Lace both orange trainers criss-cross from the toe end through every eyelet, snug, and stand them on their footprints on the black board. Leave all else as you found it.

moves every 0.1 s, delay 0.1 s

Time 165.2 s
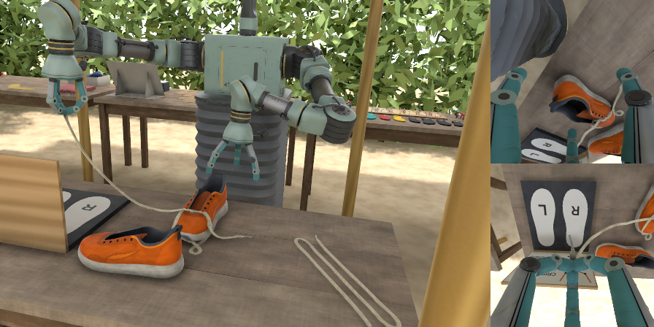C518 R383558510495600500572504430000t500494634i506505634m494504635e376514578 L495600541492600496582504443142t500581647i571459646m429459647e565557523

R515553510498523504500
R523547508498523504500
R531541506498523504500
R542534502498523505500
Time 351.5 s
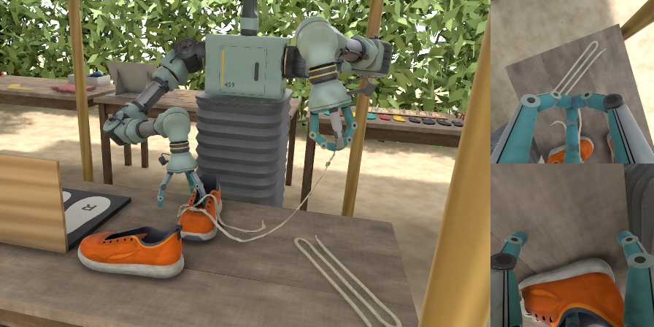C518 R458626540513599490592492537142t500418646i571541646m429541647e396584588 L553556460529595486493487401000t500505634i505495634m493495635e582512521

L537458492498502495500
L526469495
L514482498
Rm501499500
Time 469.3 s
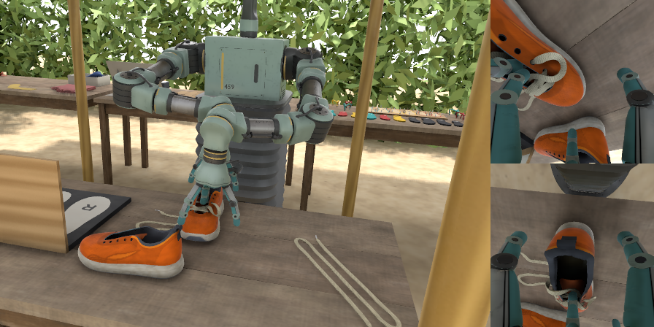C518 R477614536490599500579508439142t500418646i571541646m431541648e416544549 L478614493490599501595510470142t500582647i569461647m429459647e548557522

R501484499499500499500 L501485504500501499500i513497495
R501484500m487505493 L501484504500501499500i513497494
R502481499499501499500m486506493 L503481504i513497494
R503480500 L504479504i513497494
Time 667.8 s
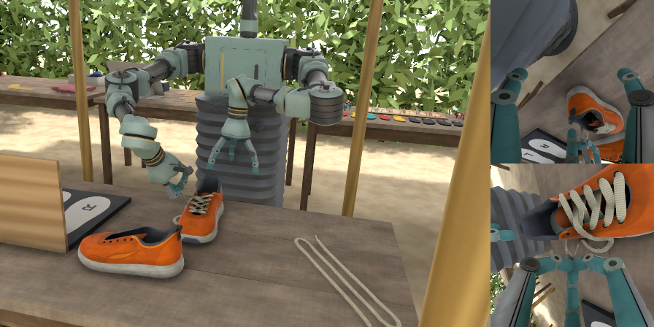C518 R455610521531579553424555464000t500493634i506504635m494504635e410544552 L493601554494600496590504456142t500582646i571459647m429459647e554543518

R503494507508518512500
R503494507508518512500
R504494506507518513500
R504495506507518513500
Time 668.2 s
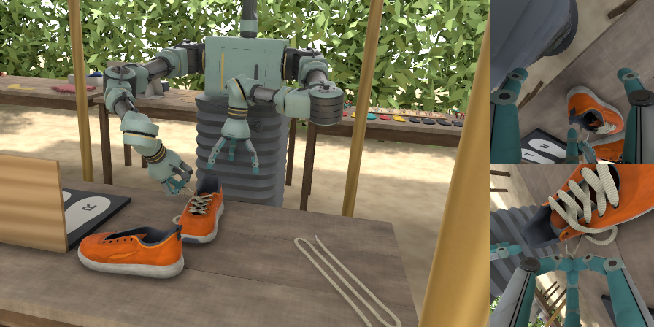C518 R456608523532578554412545486000t500493634i506504635m494504635e409540552 L493601554494600496590504456142t500582646i571459647m429459647e554543518

R505494506507518513500
R505495506507517512500
R503496504505512509500
R502497503
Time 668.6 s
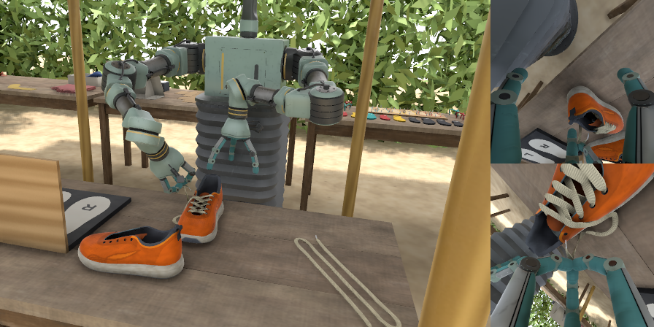C518 R457607524531578554406531509000t500493634i506504635m494504635e408537552 L493601554494600496590504456142t500582646i571459647m429459647e554543518

hold
R501498502500501500500
hold
hold
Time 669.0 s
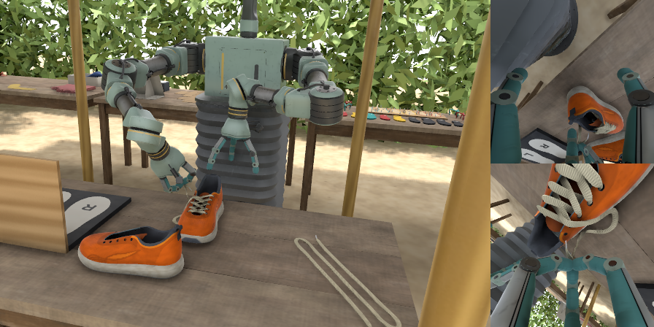C518 R457607524531578554405529513000t500493634i506504635m494504635e408536551 L493601554494600496590504456142t500582646i571459647m429459647e554543518

R501500500
hold
R502501499
R502501500
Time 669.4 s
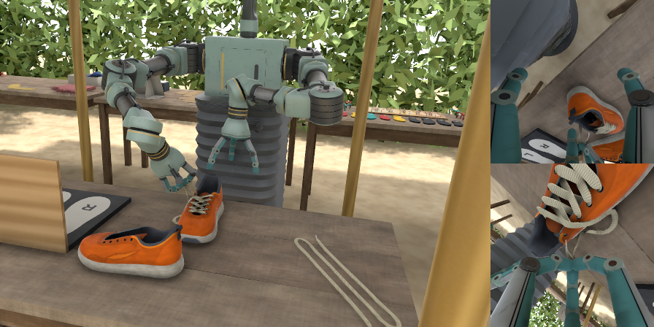C518 R458607524531578554405529513000t500493634i506504635m494504635e408536551 L493601554494600496590504456142t500582646i571459647m429459647e554543518

R503502500
R503502501
R503502501
R503502501
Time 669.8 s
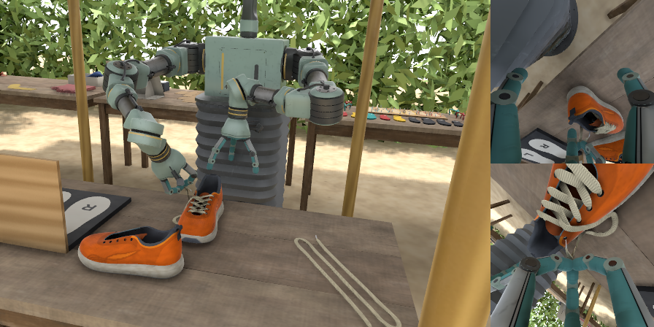C518 R458608524531578554405529513000t500493634i506504635m494504635e409537551 L493601554494600496590504456142t500582646i571459647m429459647e554543518

R503502502
R503502502
hold
hold
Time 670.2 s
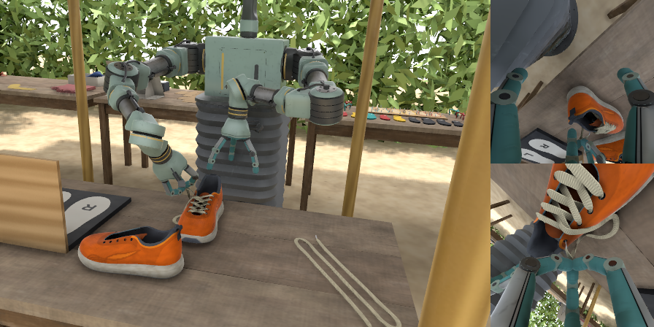C518 R459609524531578554405529513000t500493634i506504635m494504635e410537551 L493601554494600496590504456142t500582646i571459647m429459647e554543518

hold
hold
hold
R501499501
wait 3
R498496501
R496493501
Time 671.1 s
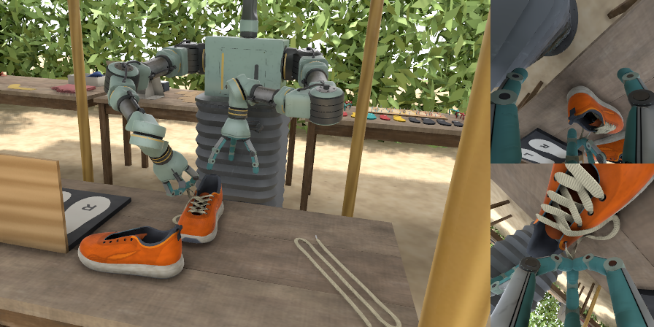C518 R459609524531578554405529513000t500493634i506504635m494504635e410538551 L493601554494600496590504456142t500582646i571459647m429459647e554543518

R494491500
R495491501
R496494501
R498496501
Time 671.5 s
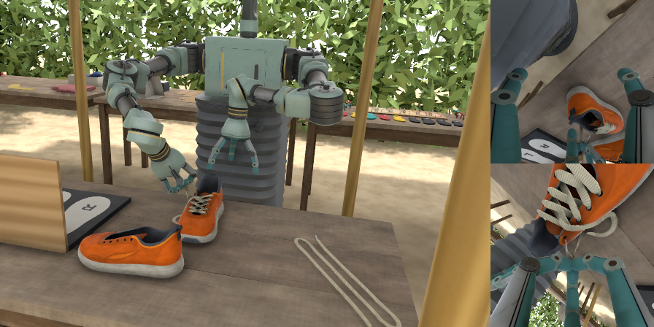C518 R458607523531578554405529513000t500493634i506504635m494504635e409536551 L493601554494600496590504456142t500582646i571459647m429459647e554543518

hold
hold
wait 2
R501499503
R501500504
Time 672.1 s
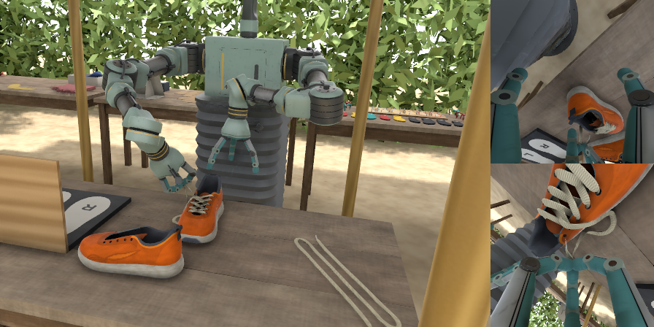C518 R457607523531578554405529513000t500493634i506504635m494504635e409536551 L493601554494600496590504456142t500582646i571459647m429459647e554543518

hold
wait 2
R502499501
R503500501
R504502501
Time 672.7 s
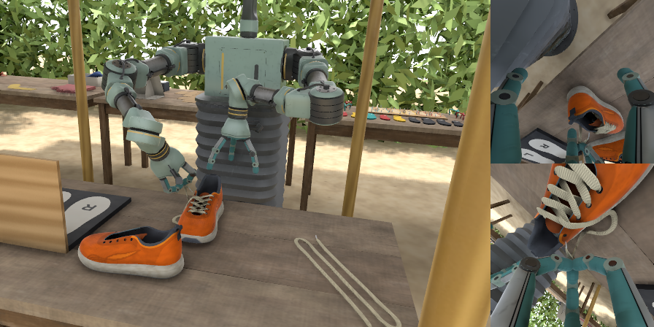C518 R457607524531578554405529513000t500493634i506504635m494504635e409536551 L493601554494600496590504456142t500582646i571459647m429459647e554543518

R504502501
R503502501
R503502501
R503502501
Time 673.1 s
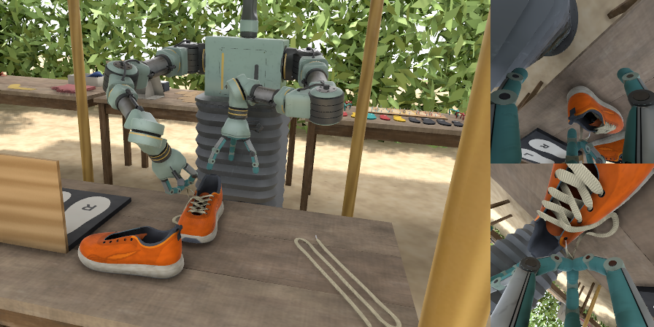C518 R459608524531578554405529513000t500493634i506504635m494504635e410537551 L493601554494600496590504456142t500582646i571459647m429459647e554543518

R503502502
hold
hold
R501499501
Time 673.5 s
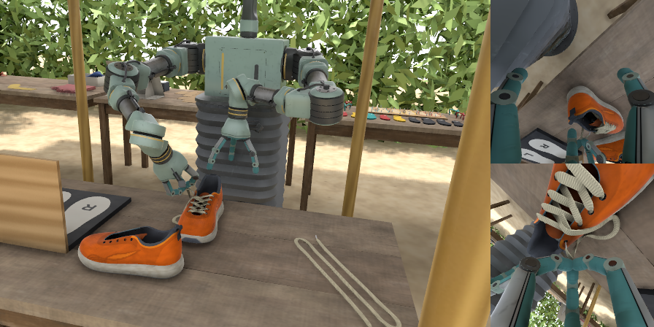C518 R459609524531578554405529513000t500493634i506504635m494504635e410538551 L493601554494600496590504456142t500582646i571459647m429459647e554543518

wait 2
R498496501
R496494501
R494491501
R495491501
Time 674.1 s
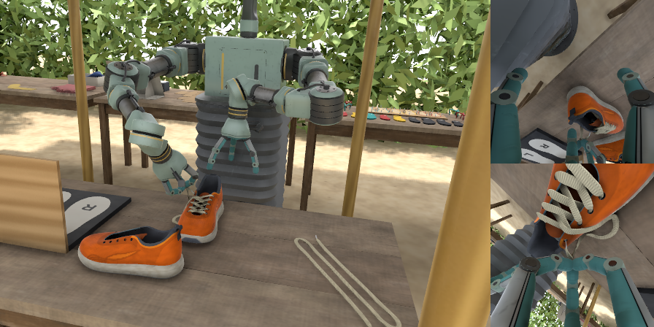C518 R459608523531578554405529513000t500493634i506504635m494504635e410537551 L493601554494600496590504456142t500582646i571459647m429459647e554543518

R496493501
hold
hold
hold
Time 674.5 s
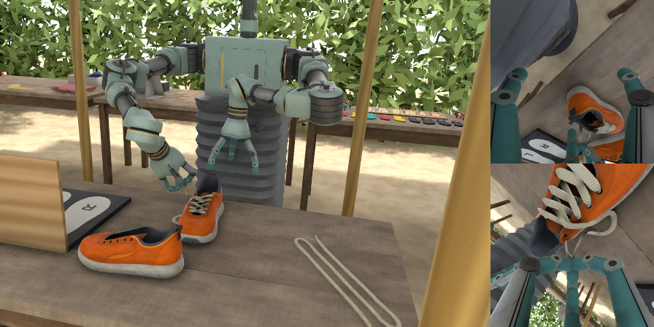C518 R457607523531578554405529513000t500493634i506504635m494504635e409536551 L493601554494600496590504456142t500582646i571459647m429459647e554543518

R501499502
R501500502
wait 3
R501500502
R502501502
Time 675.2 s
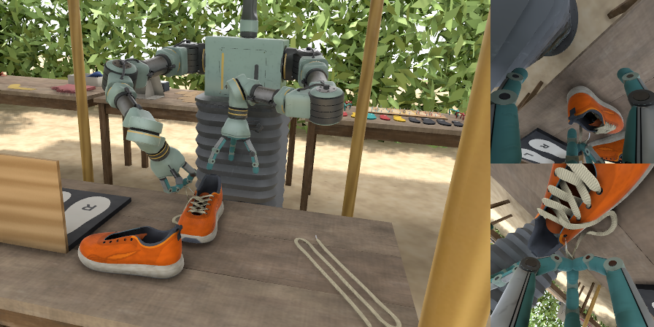C518 R458607524531578554405529513000t500493634i506504635m494504635e409536551 L493601554494600496590504456142t500582646i571459647m429459647e554543518

R503502502
R503502502
R503502501
R503502501
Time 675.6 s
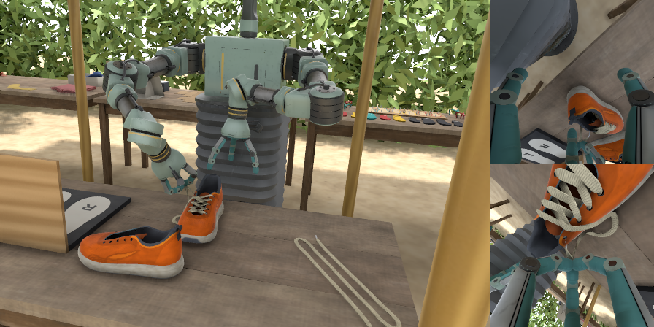C518 R458608524531578554405529513000t500493634i506504635m494504635e409537551 L493601554494600496590504456142t500582646i571459647m429459647e554543518

R503502501
R503501502
hold
R502500502
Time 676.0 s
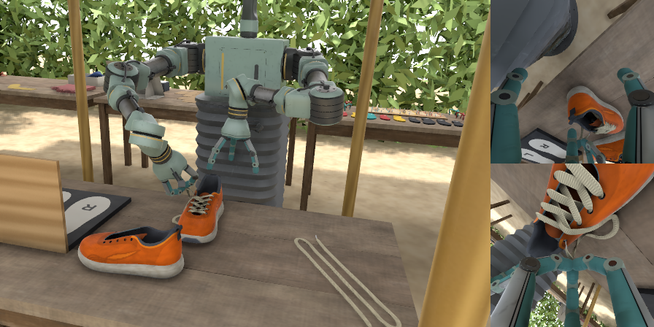C518 R459609524531578554405529513000t500493634i506504635m494504635e410537551 L493601554494600496590504456142t500582646i571459647m429459647e554543518

hold
hold
hold
R500499501500499499500 L500504484
R500499501499499499500 L499510466
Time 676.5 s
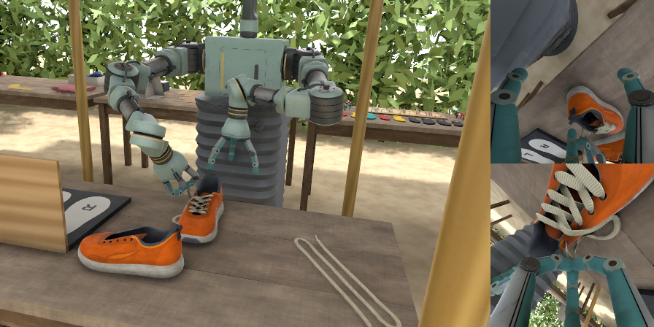C518 R459609524531578554405529513000t500493634i506504635m494504635e410538551 L493601554494600496590504456142t500582646i571459647m429459647e554543518

R500499501499498499500 L499515451499499501500e527521507
R501500501499498499500 L499517451e524524508
R501500501499497498500 L500522465e516529510
R501501501499497497500 L500527482e509529510
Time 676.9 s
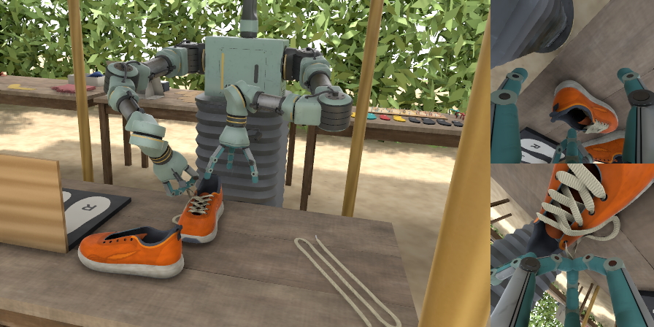C518 R459610524531578554405530511000t500493634i506504635m494504635e410538551 L492605541493600495590504456142t500582646i571459647m429459647e562548520

R500501501498495496500 L500527496
R500502501498494495500 L500524501
R500502501497493494500 L500520502
R501502500497493494500 L500519501
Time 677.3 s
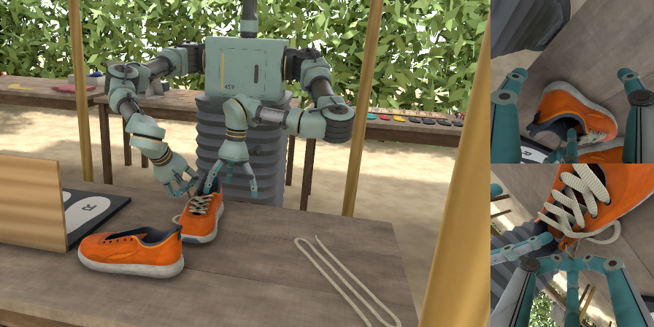C518 R460610523532578554406534506000t500493634i506504635m494504635e410539551 L492614536493600495590504456142t500582646i571459647m430459647e564557523

R501503500497493494500 L500514500m498501500
R502504500497493494500 L500510500m497501499
R503504500497493493500
R503504500497493494500 L500502502m498501499
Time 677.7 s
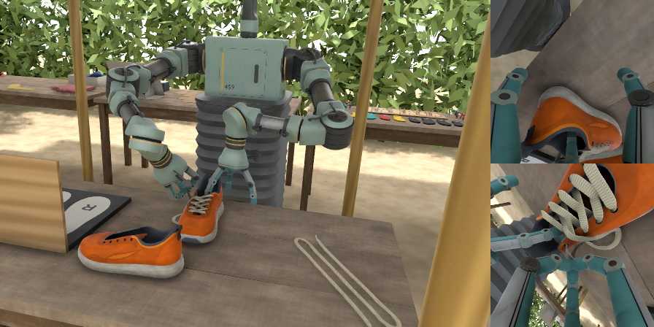C518 R460612523533577554409541497000t500493634i506504635m494504635e411542551 L492620536493600495590504456142t500582646i571459647m430459647e565561524

R504502500498495496500
R504501501499497498500
R503500501
Lm499500500
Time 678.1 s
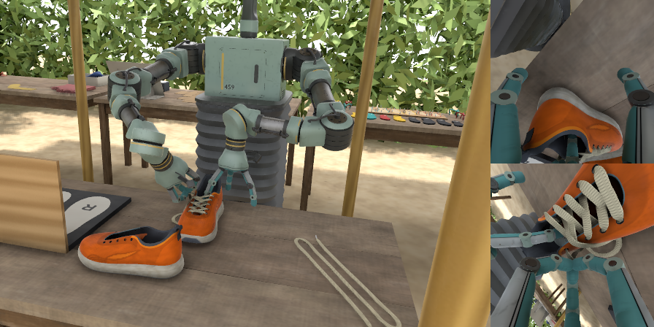C518 R461613523534577554412546490000t500493634i506504635m494504635e412544551 L492620536493600495590504456142t500582646i571459647m429459646e565562525

hold
hold
R502499501
R504500501e506507499
R506500501e507510499
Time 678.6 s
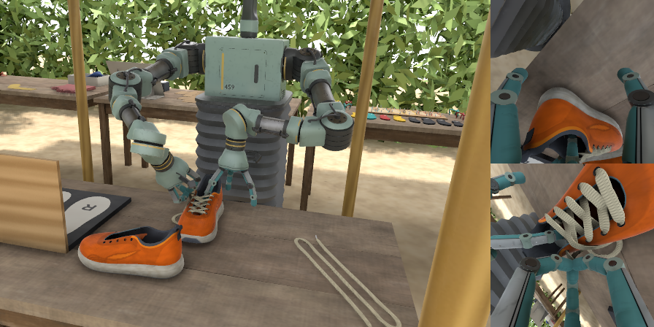C518 R462613522534577554412546490000t500493634i506504635m494504635e412544551 L492620537492600495590504456142t500582646i571459647m428459646e565562525

R506500501e507511500 Lm500500501
R506500500
R505500500
hold
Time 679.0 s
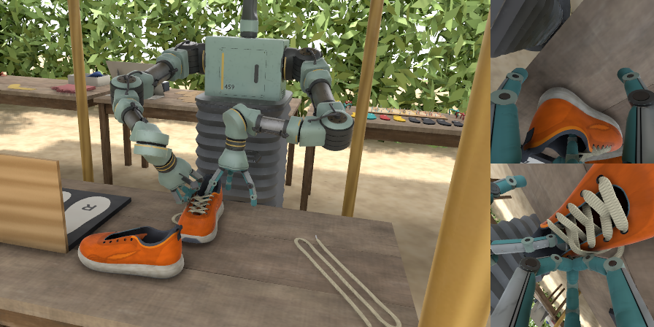C518 R463614522534577554412546490000t500493634i506504635m494504635e414547551 L492620536492600495590504456142t500582646i571459647m428459647e565562525

R502499501
L500495501m500500499
Rt500505496i493496494m507496494 L500490501
Rt500504497i494496495m506496496 L500486501m500500499
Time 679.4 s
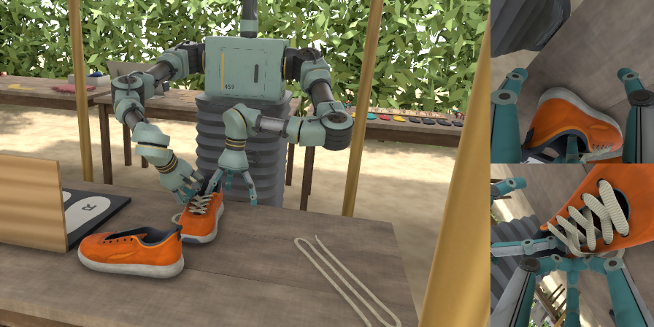C518 R464614522534577554412546490000t500493634i506504635m494504635e414547551 L492620536492600495590504457142t500582646i571459647m429459647e565562525

L501485501
L501485501
L501485501m501500500
L500485501
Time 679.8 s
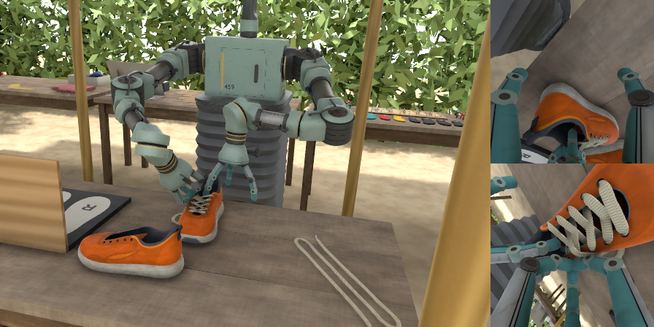C518 R464614522534577554412546490000t500493634i506504635m494504635e414547551 L492615536493600495590504457142t500582646i571459647m428459646e564558523

L500484501
L500479501e498487495
L500474503e498483494
L502474517500501500500e495482494
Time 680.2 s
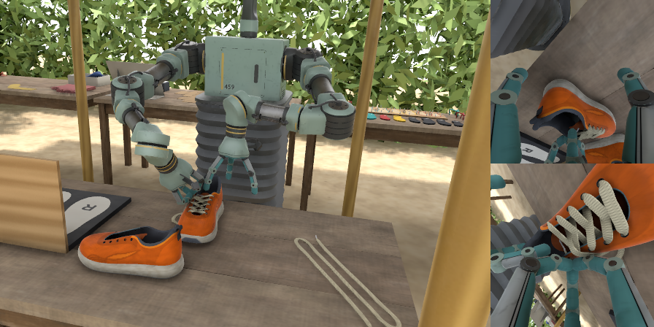C518 R464614522534577554412546490000t500493634i506504635m494504635e414547551 L492610536493600495590504457142t500582646i571459647m429459646e564554521

L503477534500503500500e490482494
L505481547500504500500
L504484548500504500500
L503488535
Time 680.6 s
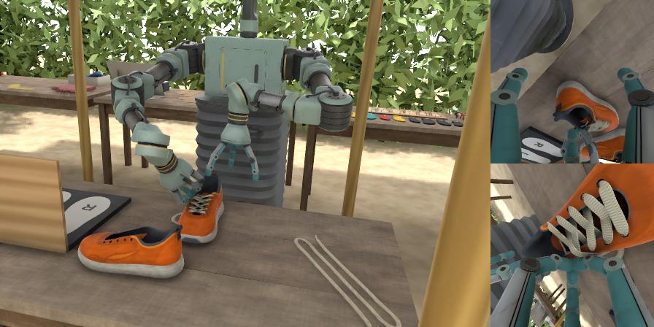C518 R464614522534577554412546490000t500493634i506504635m494504635e414547551 L493602547492600495589505454142t500582646i571459647m429459646e561547519

L502494519
hold
hold
hold
R500498501t500503497i495497496m504497496
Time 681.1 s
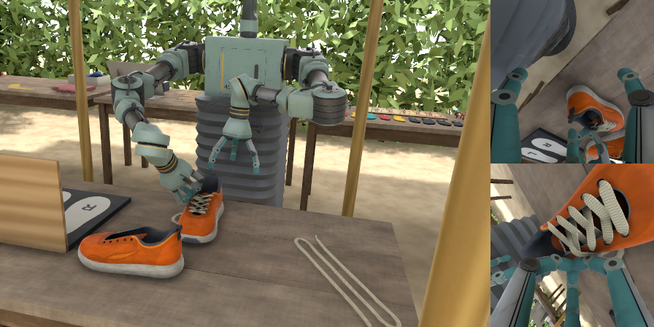C518 R464614522534577554412546490000t500493634i506504635m494504635e414547551 L494600553492600495588504452142t500582646i571459647m429459646e556544518

R499498501t500499498i500500497m500500497
Rt500493499i505503498m495503498
Rt500492499i507504498m493504498
R499498501 L500498501500501500500
R499497501
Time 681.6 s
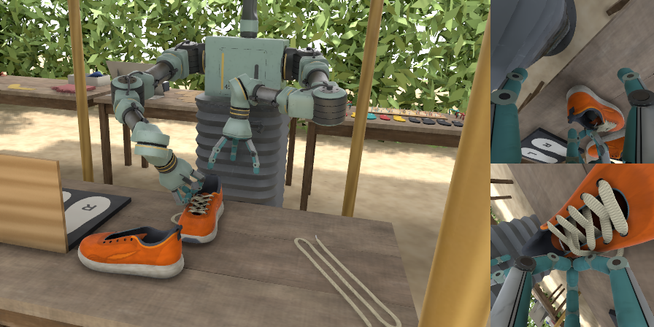C518 R464614522534577554412546490007t500488633i510506633m490506632e414547551 L494600553492600495588504453142t500582646i571459647m429459646e556544518

R497495500t500498500
R496492499
R494491498t500500501
R494489497t500501500
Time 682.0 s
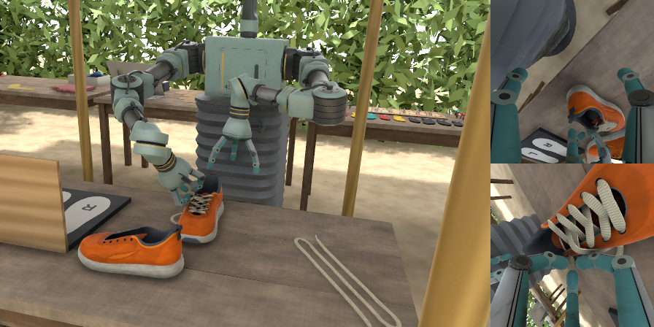C518 R463613521534577554412546490015t500484632i513508633m487508632e414546551 L494600553492600495587504452142t500582646i571459647m429459646e556543518

R494483498
R496476500
R496470501
R497470501
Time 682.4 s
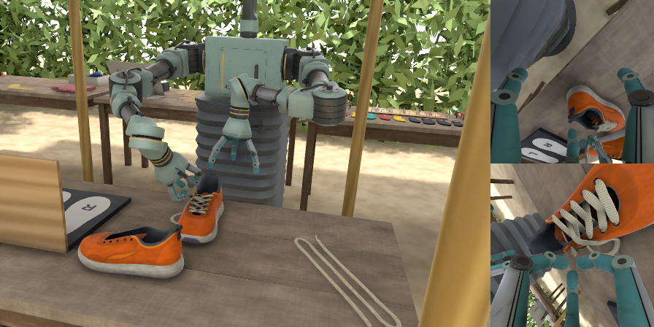C518 R461608520534577554412546489014t500485633i513508633m487508632e413543551 L494600553492600495587504452142t500582646i571459647m429459646e556543518

R497478501
hold
hold
hold
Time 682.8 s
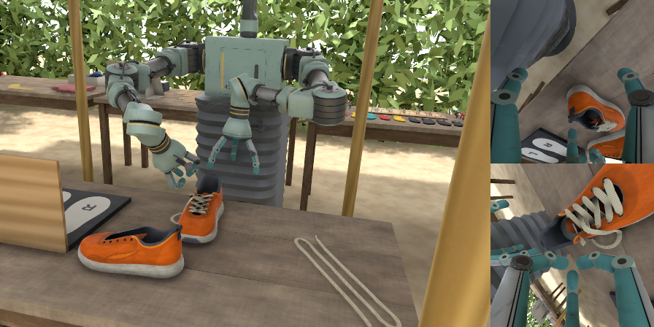C518 R460600520534577554412546490014t500485632i513508633m487508632e410538551 L494600553492600495587504452142t500582646i571459647m429459646e556543518

Rt500495500i503502500m496502500
Rt500487501i511506500m489506500
Rt500482502i517510504m483510505
Rt500482509i518511512m482510513
Rt500476513i522513513m478513513
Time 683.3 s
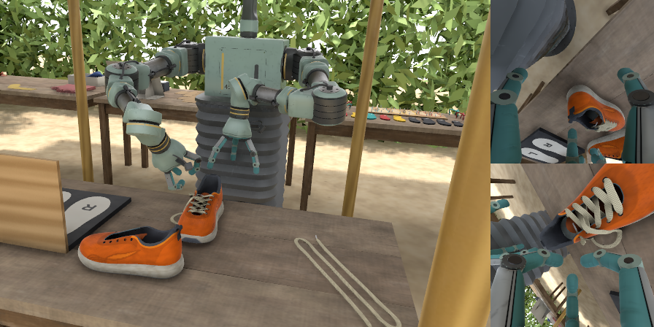C518 R460600520534577554412546490036t500473634i522513634m478513633e410538551 L494600553492600495587504452142t500582646i571459647m429459646e556543518

Rt500475510i523513508m477513508
Rt500473504i525514503m475514503
Rt500472501i525514501m475514501
Rt500478500i521512500m479512500
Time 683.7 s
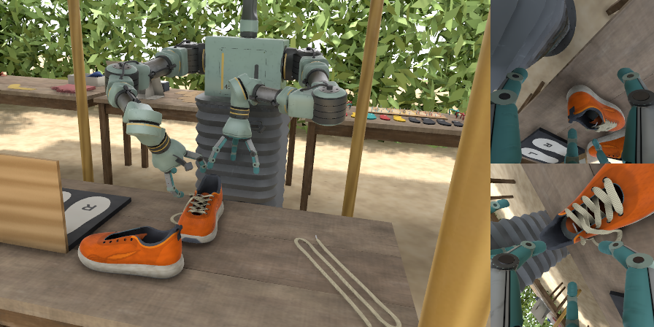C518 R460600520534577554412546490100t500443647i550529647m450529647e410538551 L494600553492600495587504452142t500582646i571459647m429459646e556543518

Rt500487500
R500498502499499500500t500493499 L502499500
R494497508493488497500t500496500 L512499488501499501500
R487495516484476493500 L524500474502498503500
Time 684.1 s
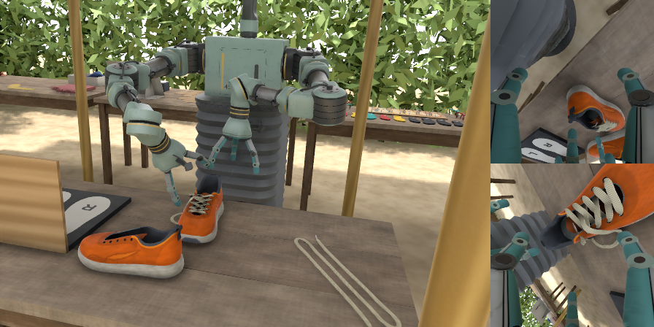C518 R460600520534577554412546489142t500420647i571541647m429541647e410538551 L494600553492600495587504452142t500582646i571459647m429459646e556543518

R483494523479465491500 L533500462502497504500e567515514
R484494528477460490500t500501500e466506520 L534500456502497505500
R490494530479458492500e474508517 L530499452502497505500
R496495531480457493500e481511514 L523499448502497505500
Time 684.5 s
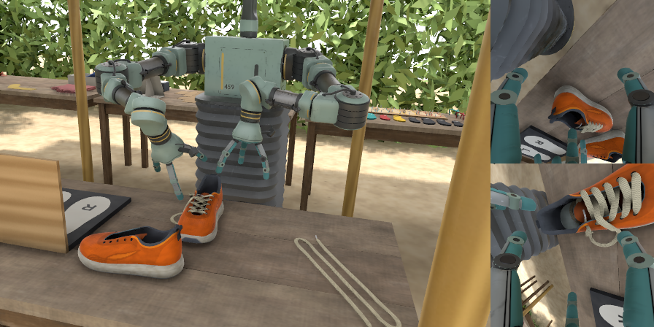C518 R455599526523585547426547452142t500417647i571541647m429541647e401538556 L502600542489599498588509454142t500582646i571459647m429459646e575547521

R507496530482456495500 L512500446502497505500
R515497527484455496500 L502500445502497504500
R523498524486455498500 L489500447502497504500
R528499520488454500500 L479499450502497504500
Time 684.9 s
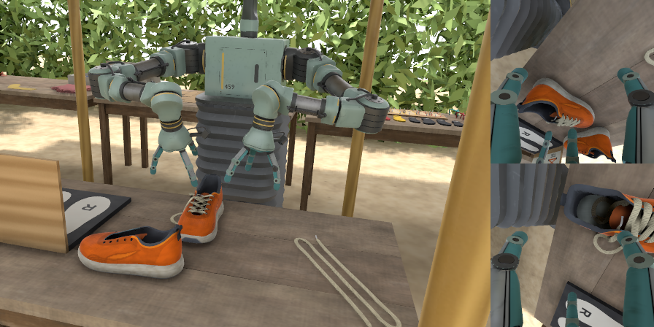C518 R456599536508594534464535413142t500418647i571541647m429541647e396540560 L507601524483599500589515458142t500582646i571459647m429459646e587550526

R530499517490454501500e530506483 L468499456502497505500
R531499515492453503500e536506481 L462499460501497505500
R532500513494453504500e542505480 L456499466501497505500
R532500512495453506500e546502480 L453499469502497505500
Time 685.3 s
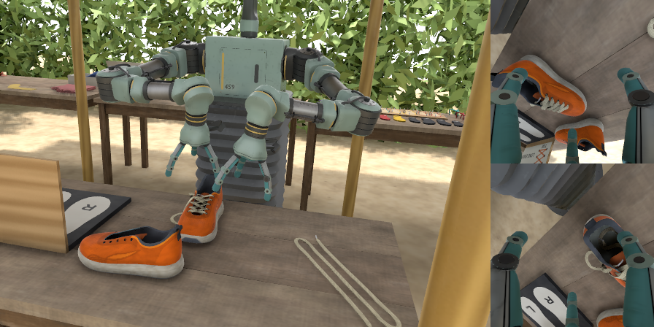C518 R465599541492597522515523404142t500418647i571541647m429541647e405542554 L498601508478598503590521461142t500582646i571459647m429459646e578551523

R533500510497453507500e549501481 L451499473502497505500
R531501510498455509500e550500483 L451500477502497505500
R522507507499467507500 L463506486
R511515504 L479514496
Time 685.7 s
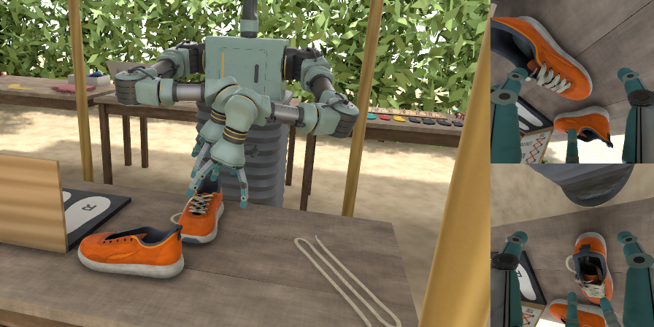C518 R475599544475597508562522425142t500418647i571541647m429541647e421542547 L481601498473596505590527465142t500582646i571459647m429459646e562552521

R501521501 L493521503
R498523500 L498523506
R497520500 L499520506
R498515501 L499515504
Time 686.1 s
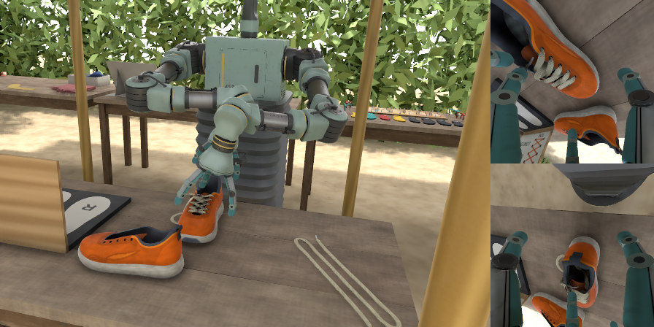C518 R478605544471596504572525436142t500418647i571541647m429541647e426547547 L476607497471596505590529466142t500582646i571459647m429459646e557557522

R499511502e498515505 L499510502
R499509502500500500500e499515505 L499509501
R499509501 L499508501
R499508501 L499508502
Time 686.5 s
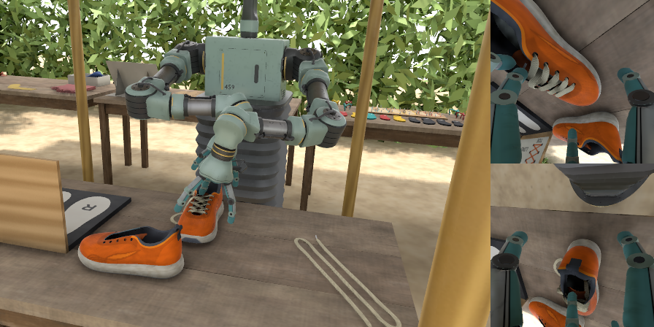C518 R477610544471596504572525435142t500418647i571541647m429541647e425552548 L476612498471596505590529466142t500582646i571459647m429459646e557560523

R498507501 L498507501
R498507501 L498507500
R498506501 L498506499
R498506501 L498505500
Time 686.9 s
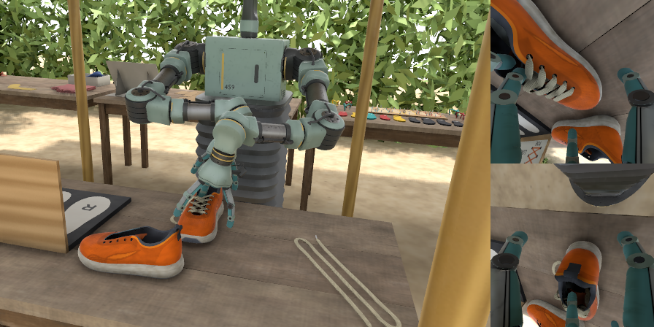C518 R477613544471596504572525435142t500418647i571541647m429541647e425555550 L475615498471596505589529466142t500582646i571459647m429459646e556562524

R498505501 L498505501
R498505502 L498505501
R498503502
hold
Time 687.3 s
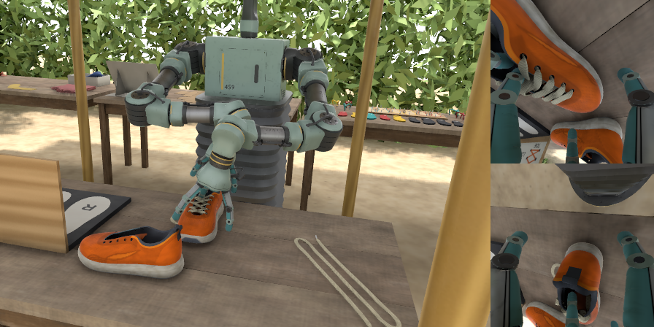C518 R476616544471596504572525435142t500418647i571541647m429541647e424557550 L474617498471596505590529466142t500582646i571459647m429459646e555563524

Rm501500500
R500499501
Rm501499499
hold
hold
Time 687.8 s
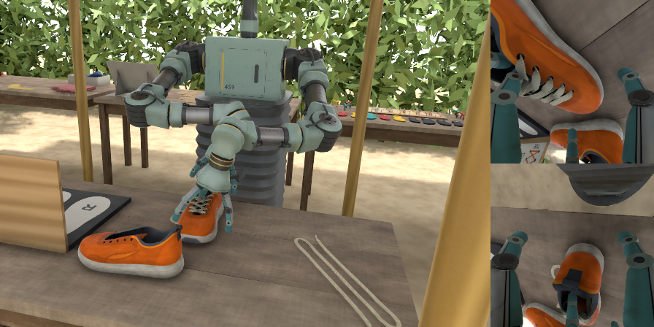C518 R476616544471596504572525435142t500418647i571541647m429541646e424558551 L474618498471596505590529466142t500582646i571459647m429459646e555563525

hold
Rm501500501 L499498502
hold
hold
Rm502499501
